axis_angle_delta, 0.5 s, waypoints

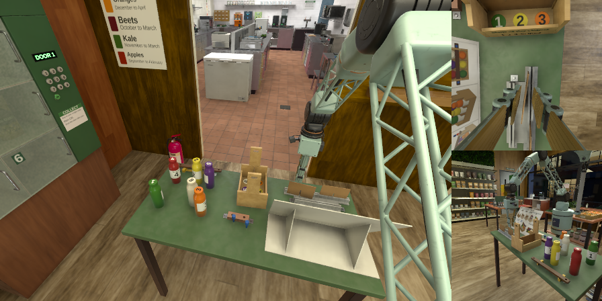R 876 56 140, 0 0 -100, 99 -11 0, 26. Base. Camera 65 231 814, 79 20 -57, 24 -97 0

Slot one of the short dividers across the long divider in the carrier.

position: -0.1 0.0 -5.1; rotation: -0.77 -0.17 -0.61 0.3
base: 0.0 0.0 0.0
